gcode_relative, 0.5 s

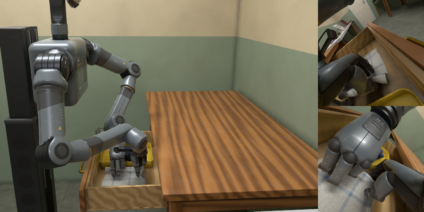R 357 -41 694, 6 1 -100, 4 100 1, 28, tips 17 24 123, 25 68 124, 6 68 124, -13 41 65. L 257 -47 696, 1 -2 -100, -11 99 -2, 28, tips 17 -24 124, 26 -69 125, 6 -68 124, -13 -41 64. Base. Camera 382 -1313 1376, 5 96 -29, 100 -5 1

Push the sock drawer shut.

T1 G91 G1 X0.0 Y0.0 Z10.8 A0.0 B0.0 C0.0 S32.5
T1 M100 (thumb) -0.1 0.9 0.4
T1 M100 (ring) 0.0 -0.9 0.2
T2 G91 G1 X0.1 Y0.0 Z10.9 A0.0 B0.0 C0.0 S32.3
T2 M100 (thumb) 0.2 -1.1 -0.2
T2 M100 (index) -0.4 1.0 0.2
